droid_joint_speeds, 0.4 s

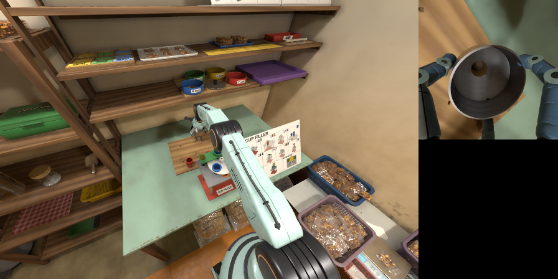R joints 5 71 36 1 46 60, 794 -74 910, 38 -3 -92, 37 -91 19, 98, tips 0 -60 147, 49 27 147, -48 27 147. Torso joints 320. Base. Head -24 44. Camera 43 176 1576, 65 -30 -70, -41 -91 0

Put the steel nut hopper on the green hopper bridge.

[0.00, -0.11, 0.03, -0.01, 0.08, 0.01, 0.42, 0.000, 0.000, 0.000, 0.000, 0.000, 0.000, 0.000, 0.000, 0.000, 0.000, 0.000, 0.000, 0.000, 0.00, 0.00]
